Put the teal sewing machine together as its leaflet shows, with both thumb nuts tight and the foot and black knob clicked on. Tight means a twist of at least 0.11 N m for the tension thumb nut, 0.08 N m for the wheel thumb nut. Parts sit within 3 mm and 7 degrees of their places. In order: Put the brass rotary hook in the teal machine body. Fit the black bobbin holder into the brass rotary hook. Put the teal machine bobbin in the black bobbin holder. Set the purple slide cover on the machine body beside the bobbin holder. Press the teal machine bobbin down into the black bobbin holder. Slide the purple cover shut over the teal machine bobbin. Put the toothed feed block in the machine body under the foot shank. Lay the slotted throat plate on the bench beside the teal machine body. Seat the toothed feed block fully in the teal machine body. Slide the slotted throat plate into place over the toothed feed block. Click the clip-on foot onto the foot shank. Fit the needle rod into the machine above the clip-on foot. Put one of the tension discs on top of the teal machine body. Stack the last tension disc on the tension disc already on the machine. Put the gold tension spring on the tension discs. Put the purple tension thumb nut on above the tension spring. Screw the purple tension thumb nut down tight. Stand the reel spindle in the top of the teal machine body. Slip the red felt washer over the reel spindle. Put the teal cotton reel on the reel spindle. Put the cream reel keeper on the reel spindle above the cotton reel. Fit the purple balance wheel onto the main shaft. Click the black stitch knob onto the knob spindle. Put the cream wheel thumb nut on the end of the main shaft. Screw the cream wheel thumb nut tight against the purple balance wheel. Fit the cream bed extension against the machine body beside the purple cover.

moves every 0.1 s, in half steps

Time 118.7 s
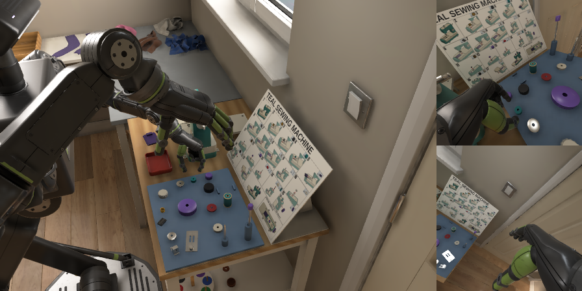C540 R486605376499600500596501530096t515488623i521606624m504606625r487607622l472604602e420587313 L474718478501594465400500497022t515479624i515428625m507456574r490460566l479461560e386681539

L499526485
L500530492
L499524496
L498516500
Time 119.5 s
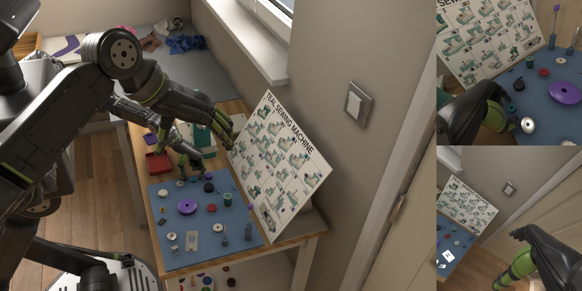C540 R486605376499600500596501530096t515488623i521606624m504606625r487607622l472604602e420587313 L474725475501594465400500497022t515479624i515428625m507456574r490460566l479461560e386684536

hold
Lt500495500
Lt500496500i500504500
Lt500496500
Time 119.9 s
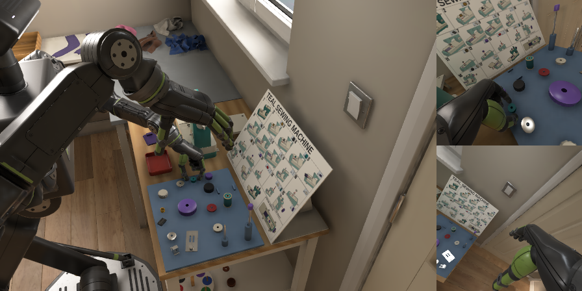C540 R486605376499600500596501530096t515488623i521606624m504606625r487607622l472604602e420587313 L474725475501594465400500497014t515474624i515432625m507456574r490460566l479461560e386684536

Lt500496500i500504500
Lt500496500i500504500
Lt500496500i500504500
L500498500t500496500i500504500
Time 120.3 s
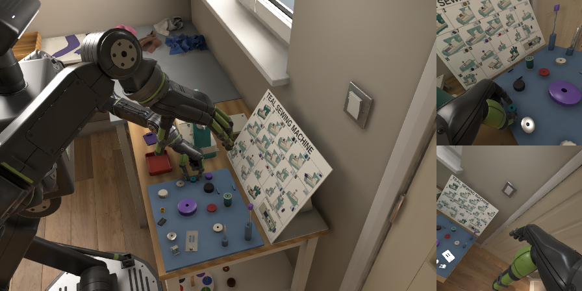C540 R486605376499600500596501530096t515488623i521606624m504606625r487607622l472604602e420587313 L474725475501594465400500497007t515469624i515437625m507456574r490460566l479461560e386684536

Lt500496500i501504500
Lt500497499i500503499
Lt500493498i501507498m500500497r500500498l500500498
Lt501492497i501508497r500500497l501500497
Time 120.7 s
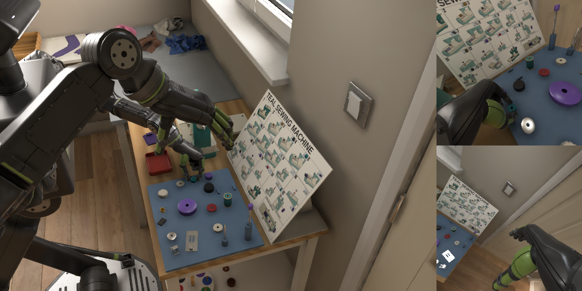C540 R486605376499600500596501530096t515488623i521606624m504606625r487607622l472604602e420587313 L474725475501594465400500497006t515468624i515438625m507456572r490460565l479461559e386684536

Lt501491498i502509498m500500497
Li501508498m500500497r500500497l501499497
Lm500500497r500500497
Lm500500497l500500498
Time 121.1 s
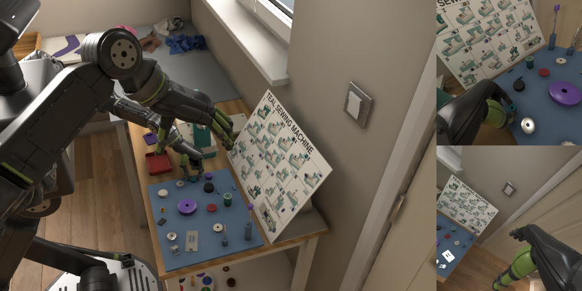C540 R486605376499600500596501530096t515488623i521606624m504606625r487607622l472604602e420587313 L474725475501594465400500497005t515467624i515438625m507456569r490460561l479460555e386684536

L498494502m500500497r500500497l500500498
L493480503
L487462505500502500500m500500497r500499497l500499498
L458458515500512500500e479466540
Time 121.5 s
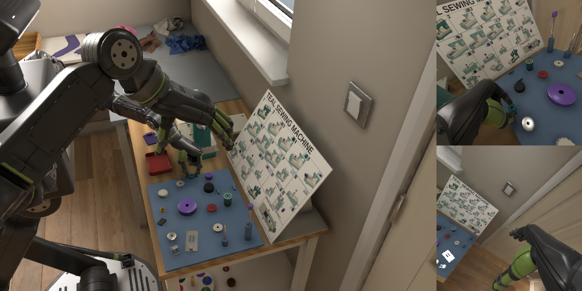C540 R486605376499600500596501530096t515488623i521606624m504606625r487607622l472604602e420587313 L472720476501594465400500498005t515467625i515438625m507456566r490459558l479459553e386683538

L428466530500522500500m500500497l500499498
L413476545500526500500m500499498r499499498
L412484557500526500500
L418490568498526500500
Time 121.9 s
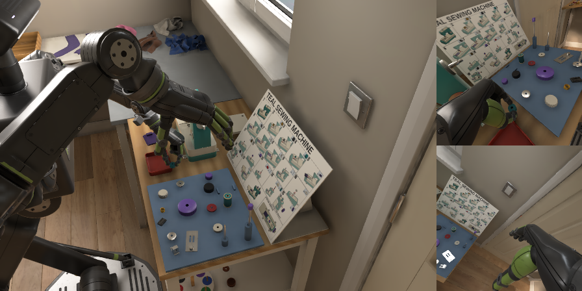C540 R485605376499600500596501530096t515488623i521606624m504606625r487607622l472604602e420587313 L453716486494594466401500517006t515467625i515438625m507455563r490458556l478459551e372669551

L424490576498526502500r500498499
L431490581500524502500
L440490587500524500500
L450490591500524500500
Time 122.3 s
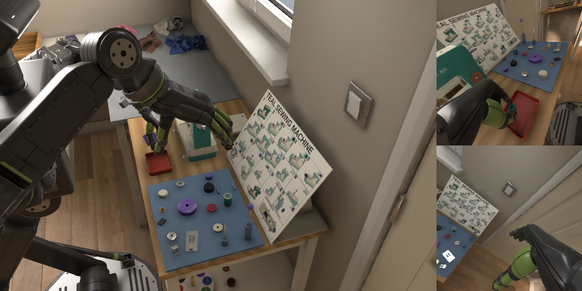C540 R485604376499600500596501530096t515488623i521606624m504606625r487607622l472604602e420587313 L439714505488594468406500534006t515467625i515438625m507455563r490457556l478459551e358649560

L459490595500522502500
L468488600498522502500
L479486600498524500500
L493484601500524500500
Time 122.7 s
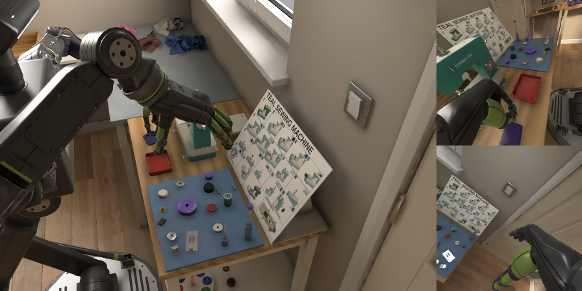C540 R485604376499600500596500530096t515488623i521606624m504606625r487607622l472604602e420587313 L433712527483594470413500550006t515467625i515438625m507455563r490457556l478459551e353639561

L507482602500524500500
L526486598500522500500
L548490590500520500500
L570494572500518502500
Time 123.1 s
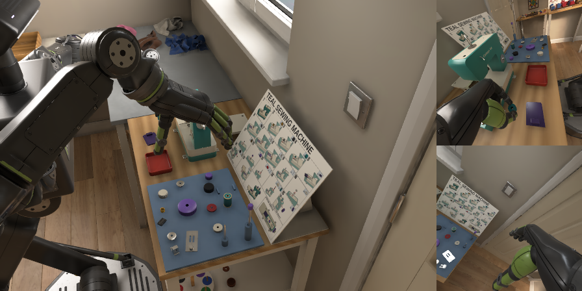C540 R485604376500600500596500530096t515488623i521606624m504606625r487607622l472604602e420587313 L440709548479594473422501562006t515467625i515438625m507455563r490457556l478459551e361647561

L587500553502516502500
L597506533504512501500e628536476
L599508517504508501500e625518470
L580506507e602508471
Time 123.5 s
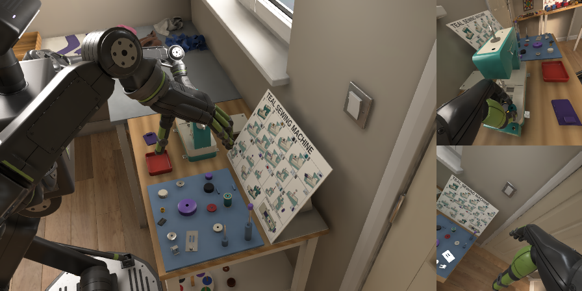C540 R486605376499600500596501530096t515488623i521606624m504606625r487607622l472604602e420587313 L458710555476594474427500568006t515467625i515438625m507455563r490457556l478459551e387656556

L557506500e573502475
L529502498
hold
hold
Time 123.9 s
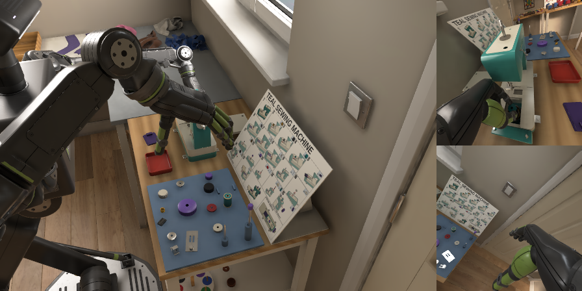C540 R486604376499600500596501530096t515488623i521606624m504606625r487607622l472604602e420587313 L466711555476594475427499568006t515467625i515438625m507455563r490457556l478459551e397656552

hold
hold
hold
hold
hold
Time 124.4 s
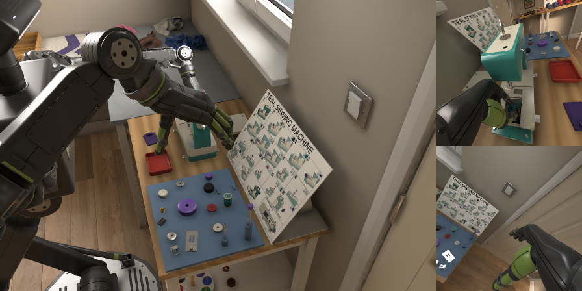C540 R486605376499600500596501530096t515488623i521606624m504606625r487607622l472604602e420587313 L466711555476594476427499568006t515467625i515438625m507455563r490457556l478459551e396656552

L498498500
hold
L498500500
L500504498
L500506498
L500506498
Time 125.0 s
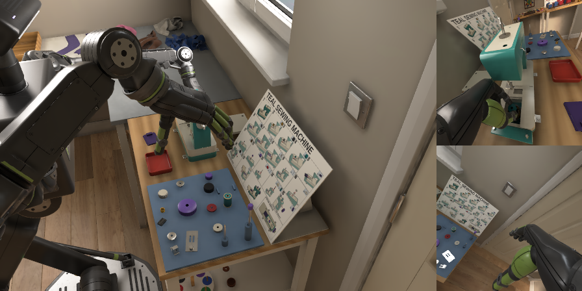C540 R486605376499600500596501530096t515488623i521606624m504606625r487607622l472604602e420587313 L466712555476594476427499568006t515467625i515438625m507455563r490457556l478459551e397656552

L500508498
L500508498
L500506498
L500506498
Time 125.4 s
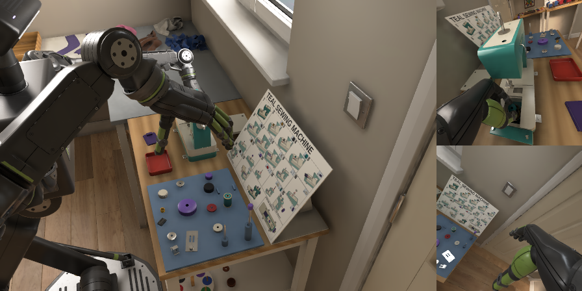C540 R486605376499600500596501530096t515488623i521606624m504606625r487607622l472604602e420587313 L467714554476594476427499568006t515467625i515438625m507455563r490457556l478459551e398657551

L500506498
L498504498
L498504500
L498502500
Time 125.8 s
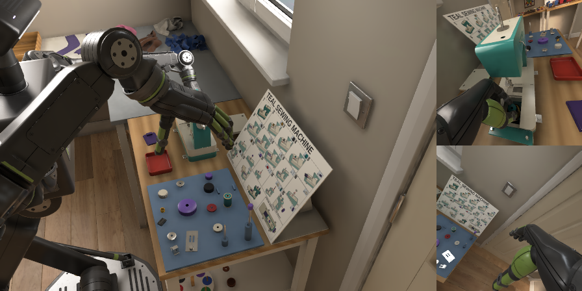C540 R486605376499600500596501530096t515488623i521606624m504606625r487607622l472604602e420587313 L467716554476594476427499568006t515467625i515438625m507455563r490457556l478459551e398658551

hold
L498500500
L498502500
L498502500
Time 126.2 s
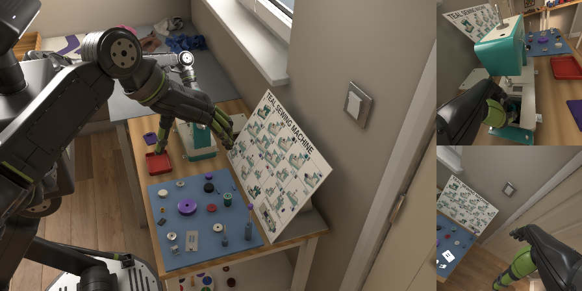C540 R486605376499600500596501530096t515488623i521606624m504606625r487607622l472604602e420587313 L467717554476594476427499568006t515467625i515438625m507455563r490457556l478459551e399658550

L498502500
L498502498
L498502498
L498504500
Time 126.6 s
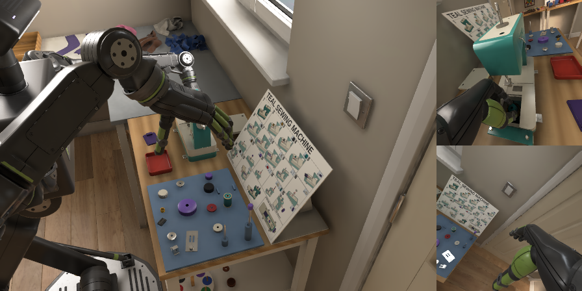C540 R486605376499600500596501530096t515488623i521606624m504606625r487607622l472604602e420587313 L467717554476594476427499568006t515467625i515438625m507455563r490457556l478459551e399658550

hold
L498496500
hold
hold
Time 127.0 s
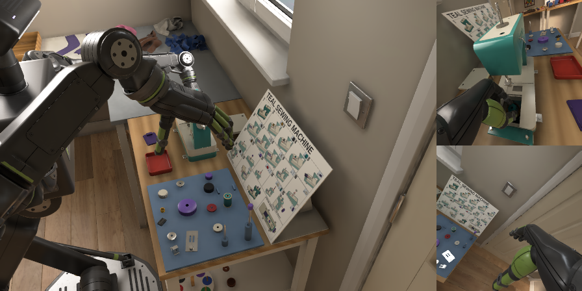C540 R486605376499600500596501530096t515488623i521606624m504606625r487607622l472604602e420587313 L467717554476594476427499568006t516467625i515438625m507455563r490457556l478459551e399658550

hold
hold
hold
Lt500494498i501506498
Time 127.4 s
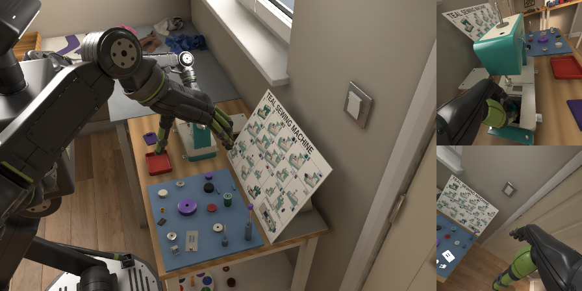C540 R486605376499600500596501530096t515488623i521606624m504606625r487607622l472604602e420587313 L467717554476594476427499568006t516467625i515438625m507455563r490457556l478459551e399658550

Lt500498500i500502500
Lt500501500i500499500
Lt500503500i500497500
Lt500506500i500495500m500500501
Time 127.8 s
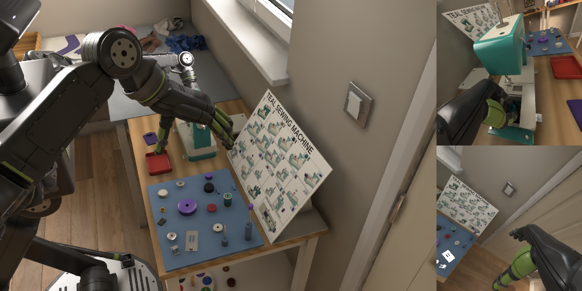C540 R486605376499600500596501530096t515488623i521606624m504606625r487607622l472604602e420587313 L467717554476594476427499568009t516469625i515436625m507455563r490457556l478459551e399658550

Lt500507500i500494500m500499503r500501502l500501504
Lt500504500i500497500m500501506r500502506l500501503
Lm499500506r500502504l500502506
L498496500m499500505r500502506
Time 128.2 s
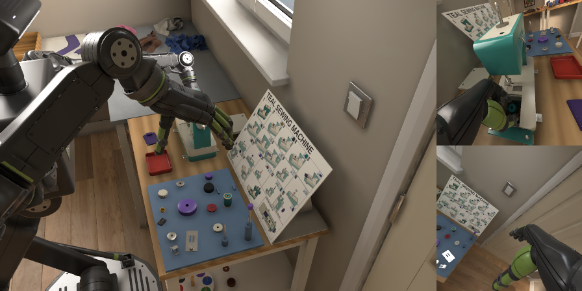C540 R486605376499600500596501530096t515488623i521606624m504606625r487607622l472604602e420587313 L467717554476594476427499568016t515474625i515431625m506455569r490459560l478460556e399658550

L498486500m500500502r500501505l501501504
L498474502m500500502r500501505
L493470503m500500502r500500502l501500502
L491472504r500500501
